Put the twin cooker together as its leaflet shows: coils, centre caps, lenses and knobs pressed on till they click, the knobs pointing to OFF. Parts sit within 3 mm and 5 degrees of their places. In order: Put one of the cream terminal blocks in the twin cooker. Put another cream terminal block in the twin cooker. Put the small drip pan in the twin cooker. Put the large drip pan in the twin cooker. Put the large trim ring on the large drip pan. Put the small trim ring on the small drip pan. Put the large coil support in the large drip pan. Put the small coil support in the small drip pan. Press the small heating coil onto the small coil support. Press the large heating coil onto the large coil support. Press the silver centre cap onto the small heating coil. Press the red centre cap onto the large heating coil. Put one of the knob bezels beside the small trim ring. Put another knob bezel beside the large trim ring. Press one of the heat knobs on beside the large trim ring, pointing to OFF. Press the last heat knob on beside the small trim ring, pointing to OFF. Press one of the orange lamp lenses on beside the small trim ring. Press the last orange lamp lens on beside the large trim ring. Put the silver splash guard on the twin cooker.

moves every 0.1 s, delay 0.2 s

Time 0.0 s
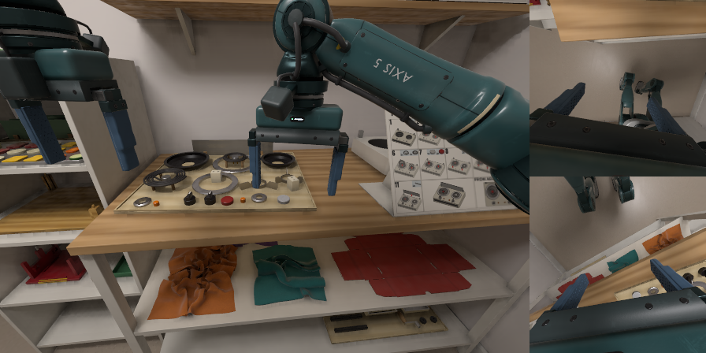C526 R510543324500600500402500519110e571520294 L439527316500600501598500481110e390491262 E511527

hold
R500499500 L500499500
R500495500e500495500 L500495500e500495500
R500490500e500490500 L500490500e500490500
R500485500e500485500 L500485500e500485500
R500481500e500481500 L500481500e500481500
R500477500e500478500 L500477500e501478500
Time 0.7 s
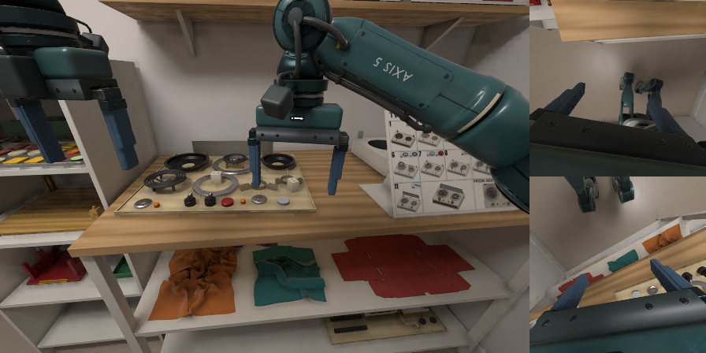C526 R510542324500600500402500520110e570519294 L439527316500600501598500481110e390490262 E511527

R500474500e499476499 L500474500e502477500
R500476500e499477499 L500476500e501478500
R500479500e500479500 L500479500e500479500
R500479500e500479500 L500479500e500479500
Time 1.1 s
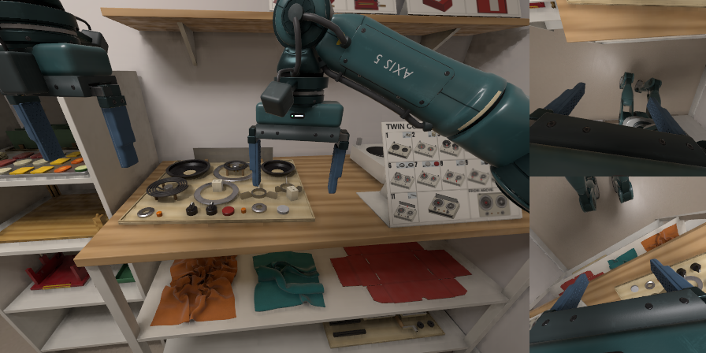C526 R510541324500600500402500520110e570518293 L439525316500600501598500481110e391489262 E511527

R500480500e500480500 L500480500e500480500
R500481500e500481500 L500481500e499480500
R500481500e500480500 L500481500e499480500
R500479500e500479500 L500479500e500479500
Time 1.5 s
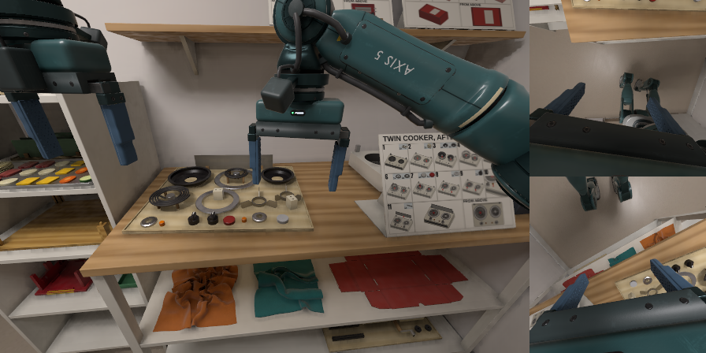C526 R510541324500600500402500520110e570518294 L439525316500600501598500481110e391489262 E511527

R500479500e500479500 L500479500e500479500
R500479500e500480500 L500479500e500479500
R500479500e500479500 L500479500e500479500
R500480500e500480500 L500480500e500480500
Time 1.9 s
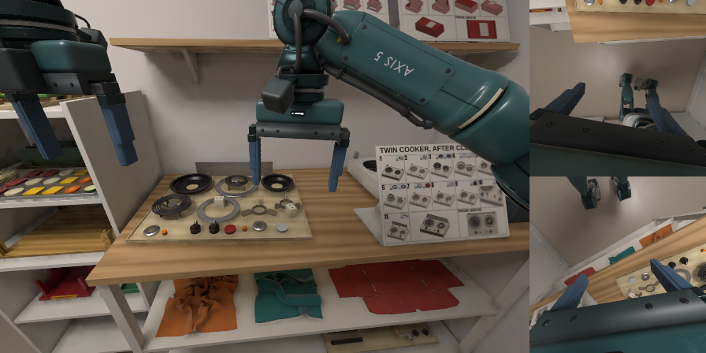C526 R510541324500600500402500520110e570519294 L439525316500600501598500481110e391490262 E511527

R500480500e500480500 L500480500e500480500
R500480500e500480500 L500480500e500480500
R500480500e500479500 L500479500e500479500
R500480500e500479500 L500480500e500479500
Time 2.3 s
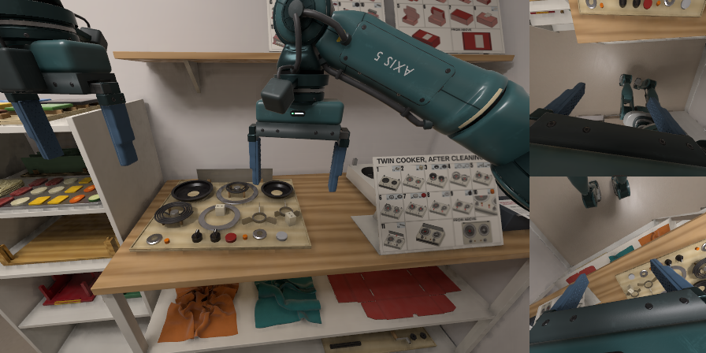C526 R510541324500600500402500520110e570519294 L439525316500600501598500481110e391490262 E511527

R500479500e500479500 L500480500e500479500
R500480500e500480500 L500480500e500480500
R500480500e500480500 L500480500e500480500
R500480500e500480500 L500480500e500480500
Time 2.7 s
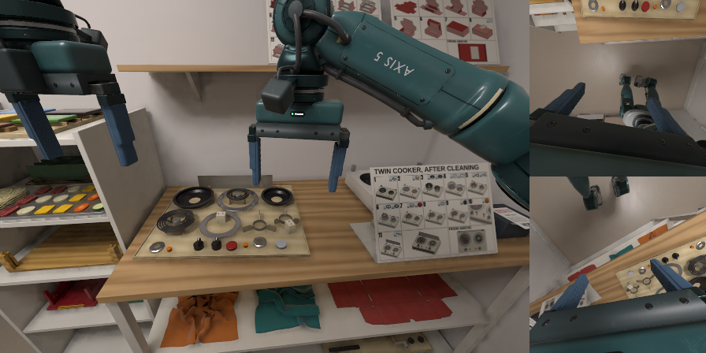C526 R510541324500600500402500520110e570518294 L439525316500600501598500481110e391489262 E511527

R500481500e500481500 L500481500e499480500
R500484500e501482501 L500484500e498481501
R500489500e502486501 L500489500e498485501
R500494500 L500494500e499492500
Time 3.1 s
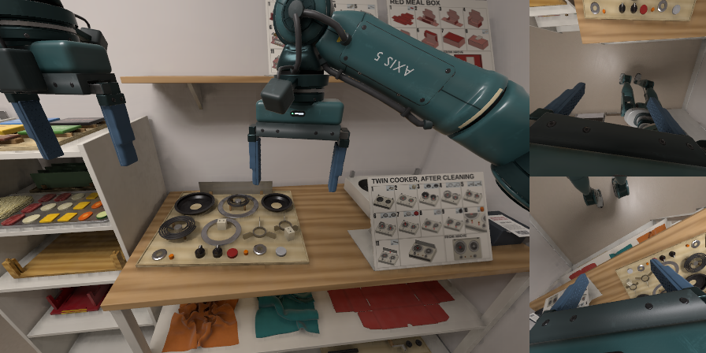C526 R510542324500600500402500519110e570520294 L439526316500600501598500481110e390491262 E511527

hold
hold
hold
hold
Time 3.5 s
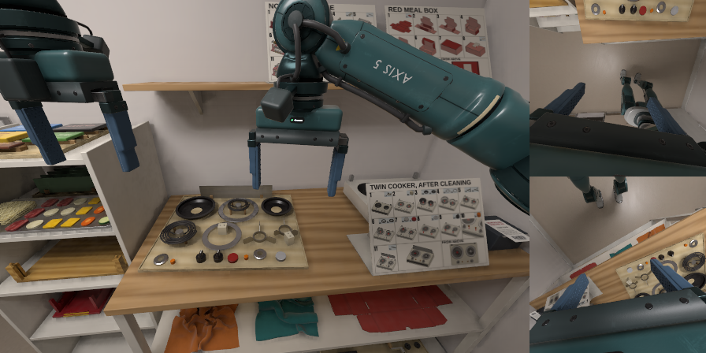C526 R510543324500600500402500520110e571520294 L439527316500600501598500481110e390491262 E511527

hold
B500499502
B502497507
B504494515
B506490525
B508487533
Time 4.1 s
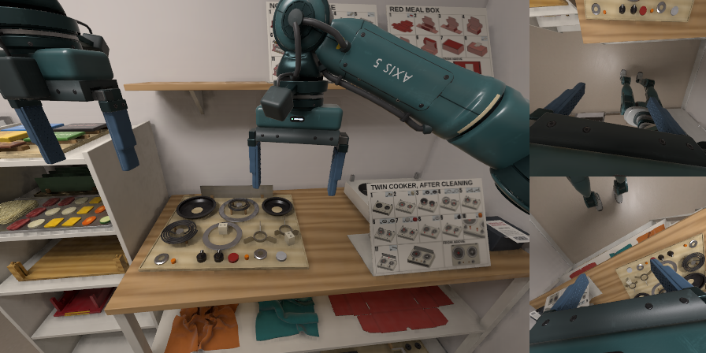C526 R510542324500600500402500520110e571520294 L439527316500600501598500481110e390491262 E511527

B510484541
B512481549
B513478556
B515476562
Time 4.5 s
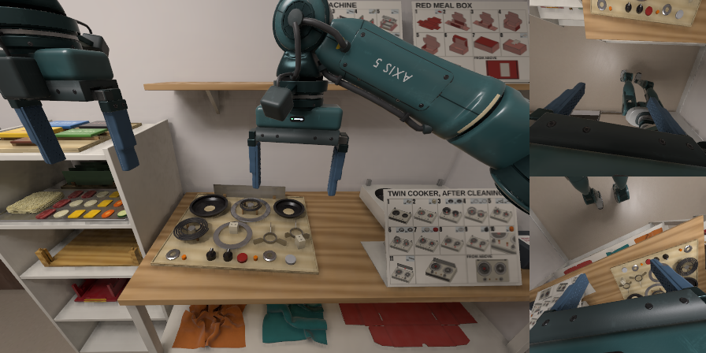C526 R510543324500600500402500520110e570520296 L439527316500600501598500481110e391491260 E511527

B517474568
B518473572
B519471576
B520470578
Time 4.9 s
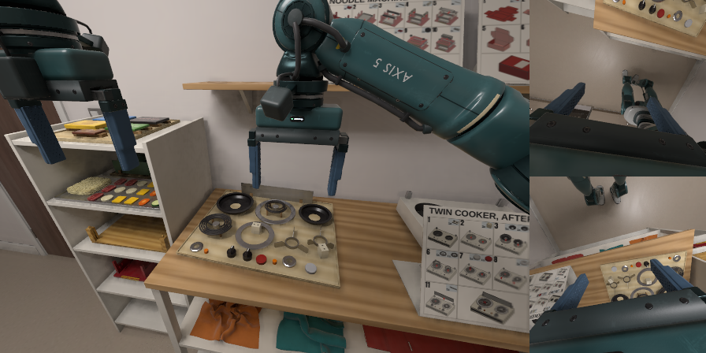C526 R510542324500600500402500520110e570520294 L439527316500600501598500481110e390491262 E511527

B521469582
B521469582
B521468584
B520469581
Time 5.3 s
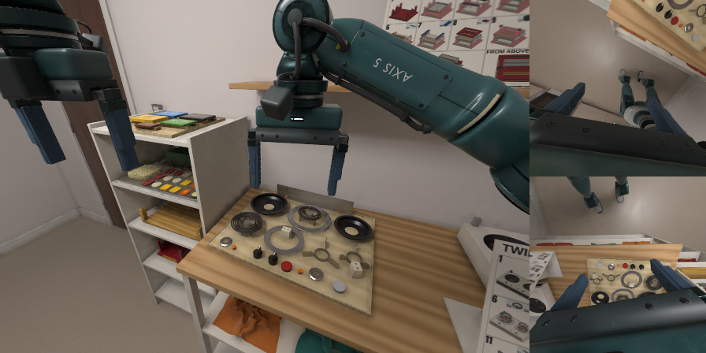C526 R510542324500600500402500520110e570520297 L439527316500600501598500481110e391491259 E511527

B520469580
B519470577
B518472573
B518474569
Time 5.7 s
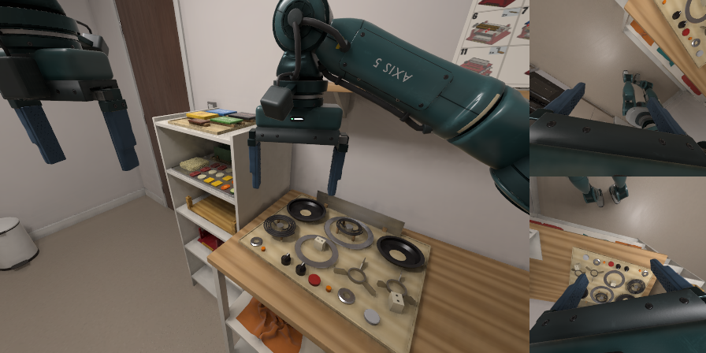C526 R510542324500600500402500520110e570520296 L439527316500600501598500481110e391491259 E511527

B516476564
B514478558
R500500500 B512480551
B511483544
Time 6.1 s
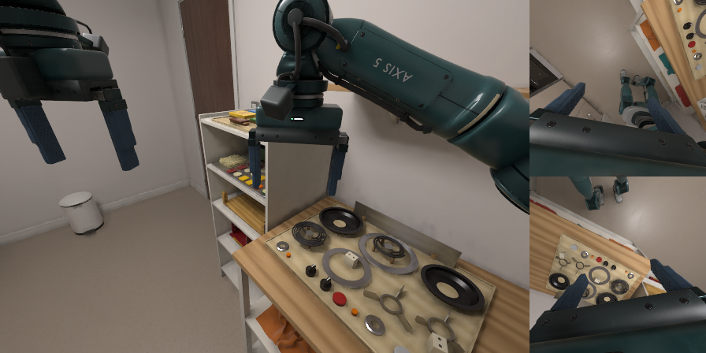C526 R510543324500600500402500520110e570520295 L439527316500600501598500481110e390491260 E511527

B509486536
B506489527
L499500500 B504492519
B502496510
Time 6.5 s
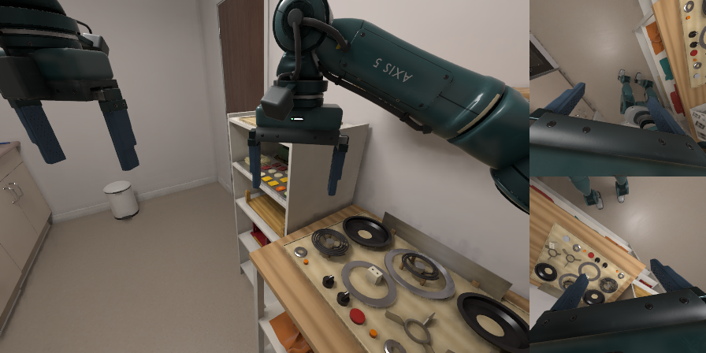C526 R510543324500600500402500520110e570520294 L439527316500600501598500481110e390491262 E511527

hold
hold
hold
hold
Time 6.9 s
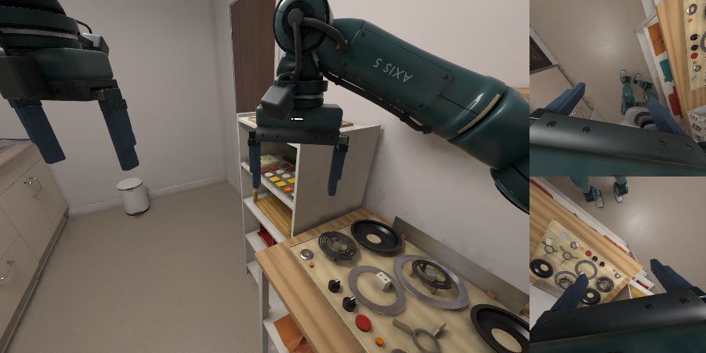C526 R510543324500600500402500520110e570520294 L439527316500600501598500481110e390491262 E511527

hold
E492503
E469513
E437527
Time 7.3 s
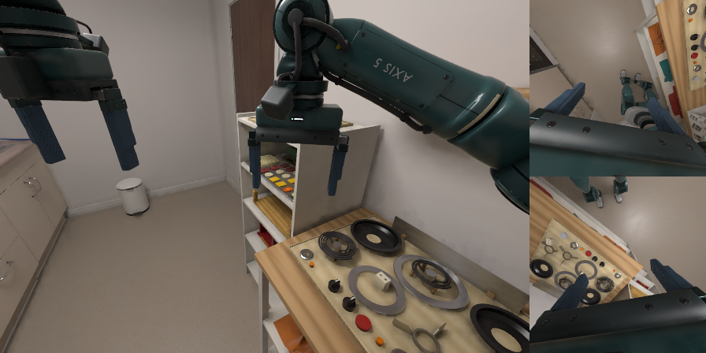C526 R510542324500600500402500519110e570520294 L439527315500600501598500482110e390491261 E510527

E404541
E382550
E376552
E388548
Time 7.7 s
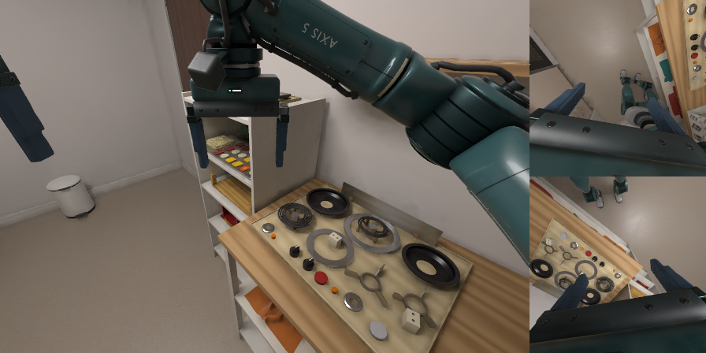C536 R470539322500600500402500478110e537516319 L409523285499600501597500523110e386487216 E487537

E414536
hold
hold
hold
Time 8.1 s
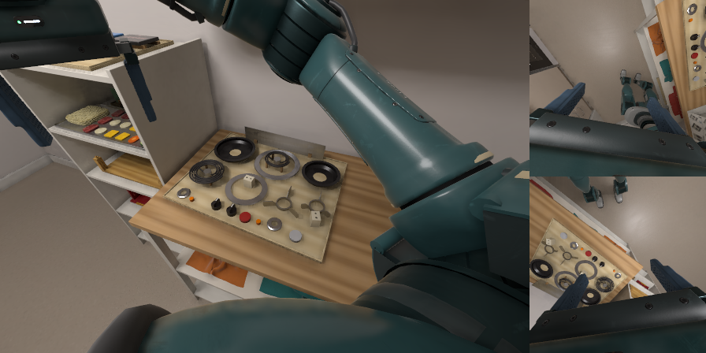C544 R441536309500600500416500446110e505513328 L395520254499600501584500554110e397484181 E467545

hold
hold
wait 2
R502506506500501500500e508498504
R505512513500503500460e515497508
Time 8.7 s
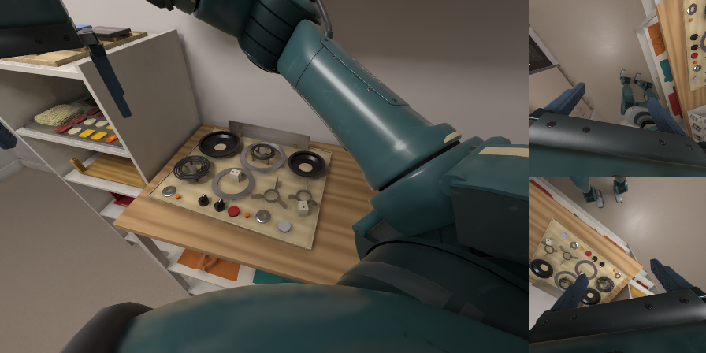C545 R439536307500600500417500444110e502513329 L394520251499600501582500557110e398484178 E466546

R510520521500505500460e523495511
R513527528500507500460e530492512
R515533534500509500500e533495513
R516535538500511500500e530505514
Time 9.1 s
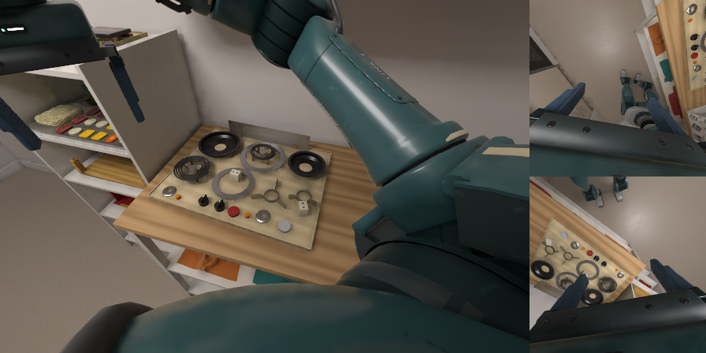C545 R442544316500600500413500450110e512511333 L394520251499600501582500557110e398484178 E466546

R517536539500512500460e526515515
R517537539500513500460e524519514
R517537538500514500460
R516537538500515500464
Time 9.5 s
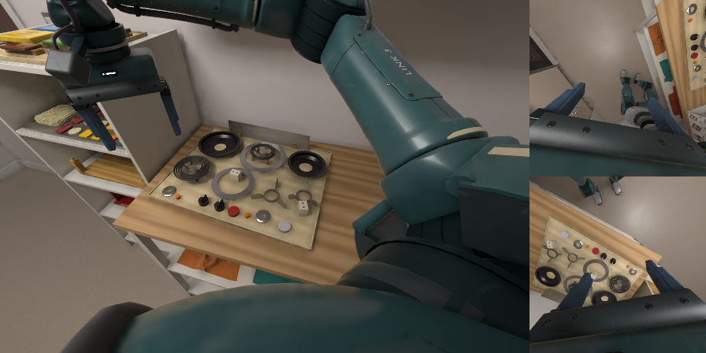C545 R449557330500600500407500464086e523516339 L394520251499600501582500557110e398484178 E466546

R516536538500515500500
R517536539500515500500
R516536538500514500500
R516537538501514500500
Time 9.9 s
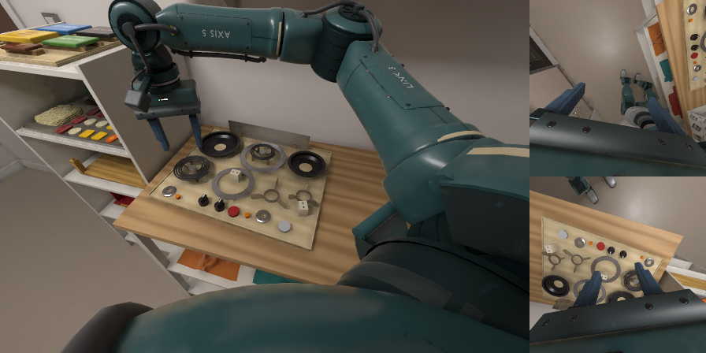C545 R457575348500600500401500488046e531524343 L394520251499600501582500557110e398484178 E466546

R516536538501514500500
R517536538500514500500
R516536538500514501500
R516537537501513501500
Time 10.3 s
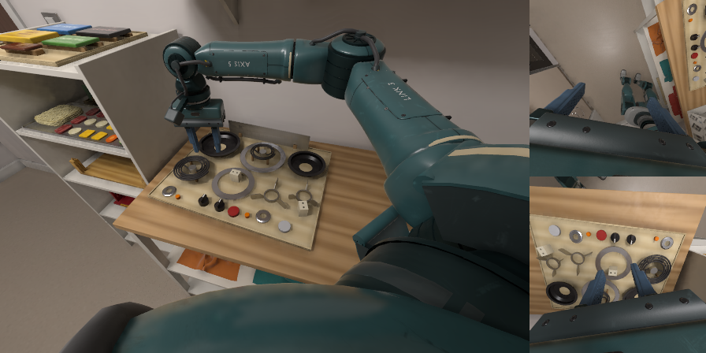C545 R464591365501600499400501509046e536532344 L394520251499600501582500557110e398484178 E466546

R515540535501512500500
R513542531500511500500
R509542520500509500500
R505540512501508500500
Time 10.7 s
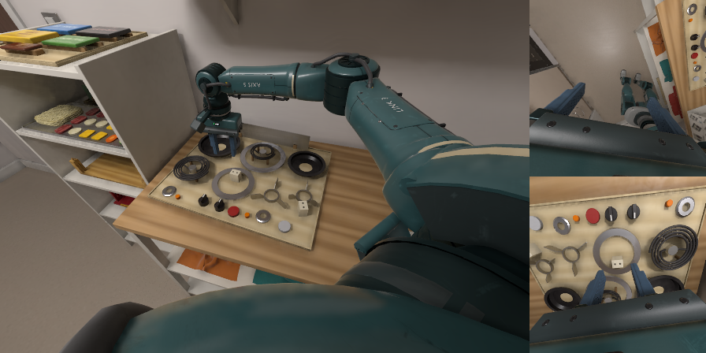C545 R471609380500600499404500527046e535541344 L394520251499600501582500557110e398484178 E466546

R501530505501505500500
R500520502
R499509500
hold
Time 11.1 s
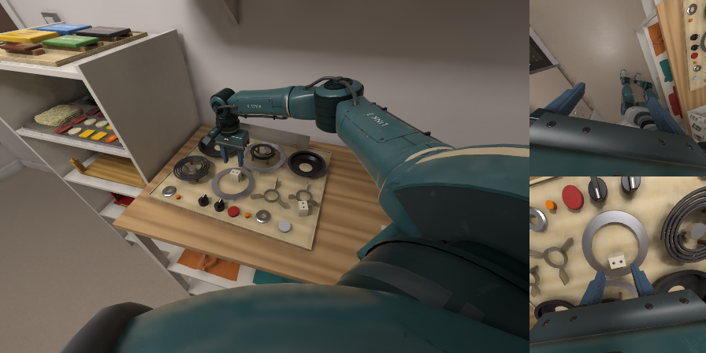C545 R472622383500600500406500535046e533548343 L394520251499600501582500557110e398484178 E466546

hold
R500500500
hold
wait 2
R501506500
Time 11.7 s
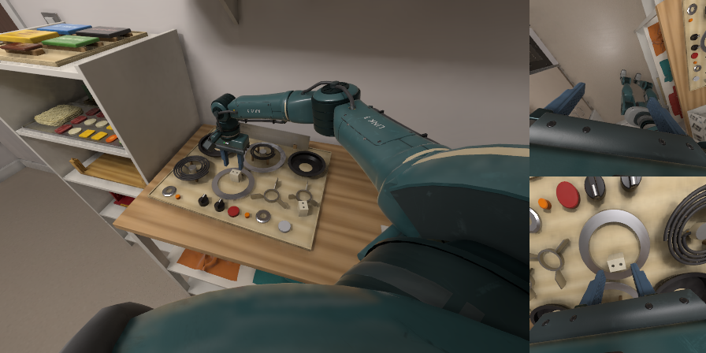C545 R472623383500600500406500535046e533548343 L394520251499600501582500557110e398484178 E466546

R501514499500501501500
R501520499
R501522500500500500500
R500519500
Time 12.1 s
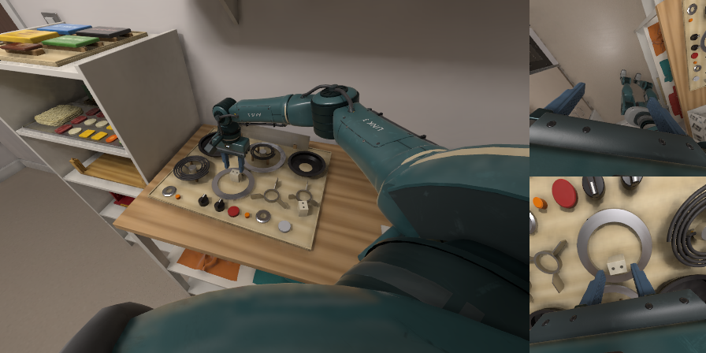C545 R472628383499600500406500535046e532551343 L394520251499600501582500557110e398484178 E466546

R500514500
R500506500
R500502500
hold
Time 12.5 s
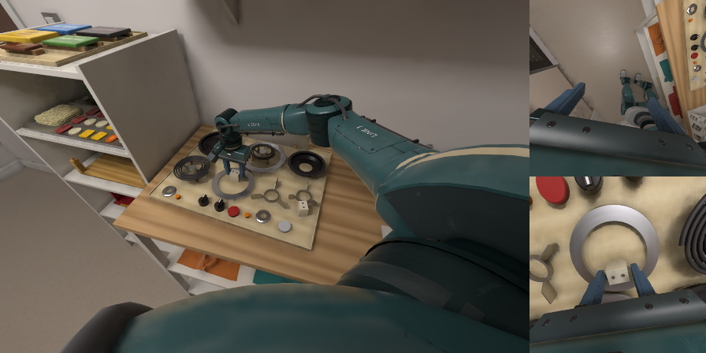C545 R473634383500600500406500535046e531554342 L394520251499600501582500557110e398484178 E466546

R500500500500500500478
hold
hold
hold
hold
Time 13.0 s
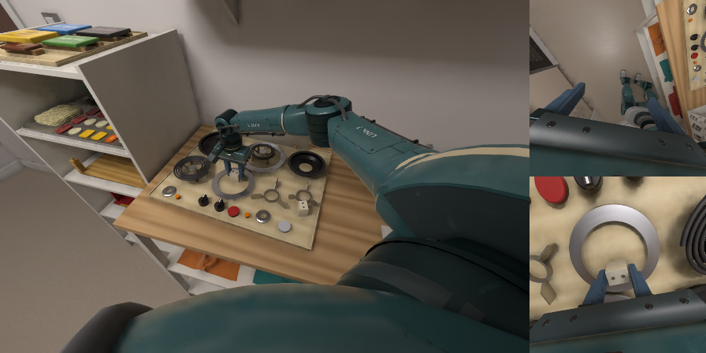C545 R473634383500600500406500535034e531554342 L394520251499600501582500557110e398484178 E466546

hold
R500494500
R500486500
R500476500
R500469500
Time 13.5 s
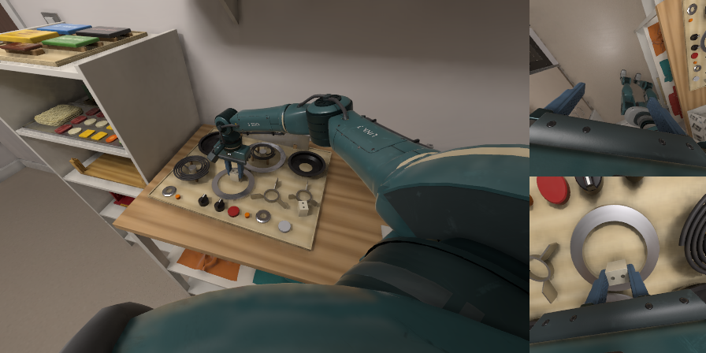C545 R473632383500600500406500535033e532553342 L394520251499600501582500557110e398484178 E466546

R500462500
R500459500
R500462500
R500467499
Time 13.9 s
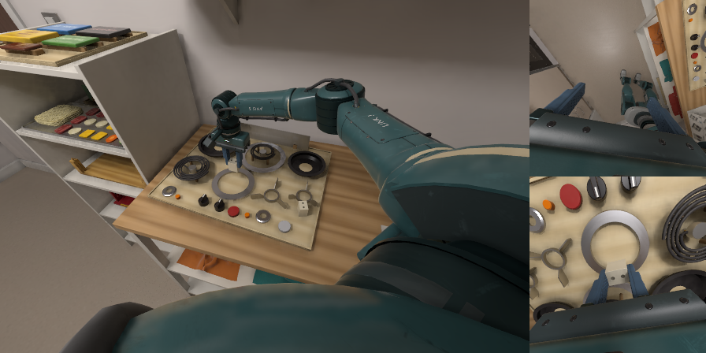C545 R473614383500600500406500535033e535545344 L394520251499600501582500557110e398484178 E466546

R500477499
R500486500
R500493501
hold
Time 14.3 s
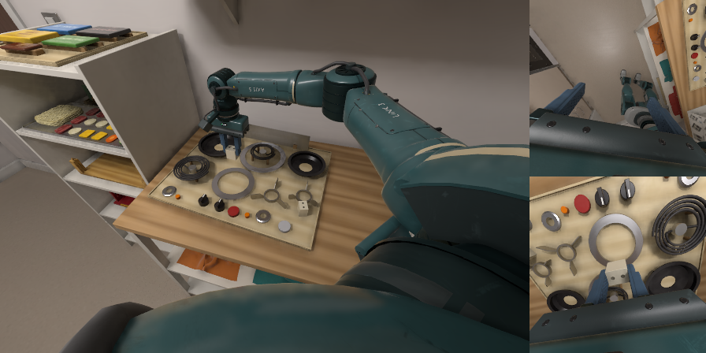C545 R472605383500600500406500535033e536541344 L394520251499600501582500557110e398484178 E466546

hold
hold
B498499500
B493495501
B486490503
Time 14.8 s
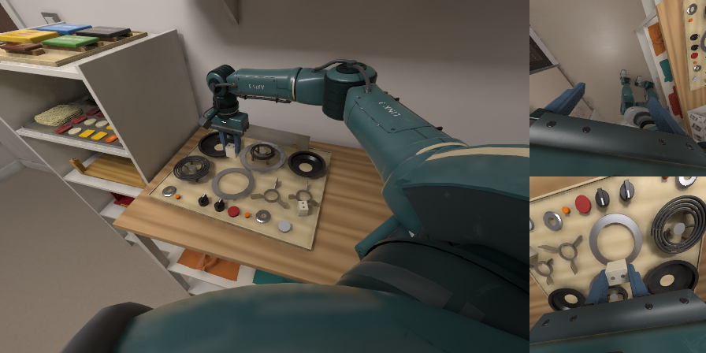C545 R473605383500600500406500535033e536540344 L394520251499600501582500557110e398484178 E466546

B479484505
B473478506
B467474507
B462470508
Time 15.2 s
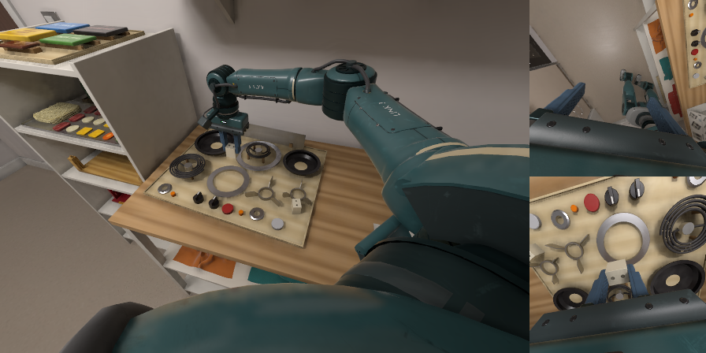C545 R473605383500600500406500535033e535540345 L394520251499600501582500557110e396484179 E466546

B458468509
B455465510
B453463510
B453463510
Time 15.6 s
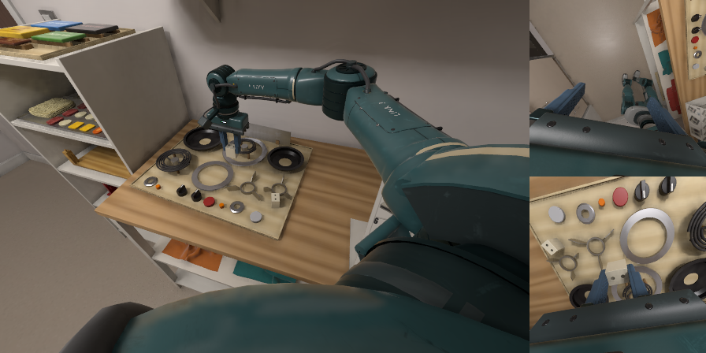C545 R473605383500600500406500535033e534540345 L394520251499600501582500557110e395484180 E466546

B454464510
B455465510
B459468509
B463471508
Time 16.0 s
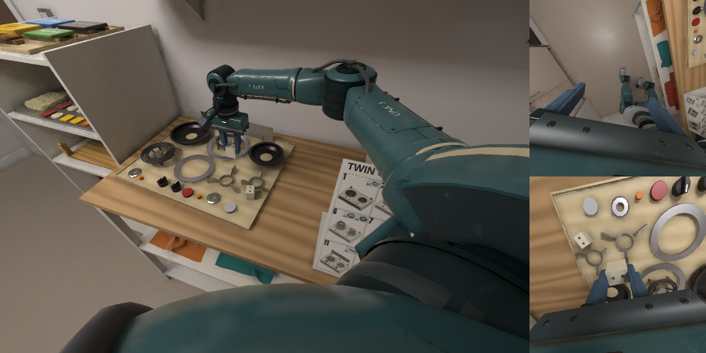C545 R472605383500600500406500535033e536540344 L394520251499600501582500557110e398484178 E466546

B467474508
B472478507
B478483505
B485489503
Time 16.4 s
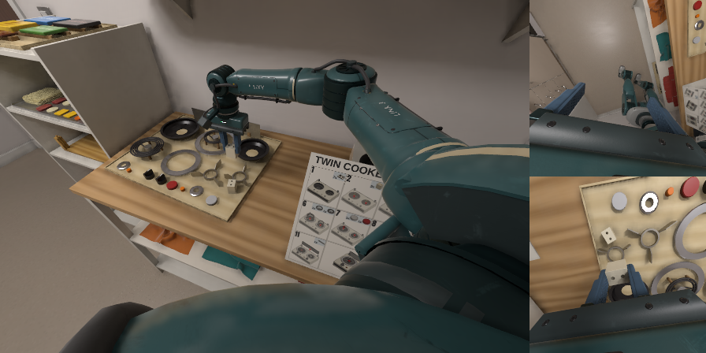C545 R472605383500600500406499535033e535540345 L394520251499600501582500557110e396484179 E466546

B492494501
hold
hold
hold
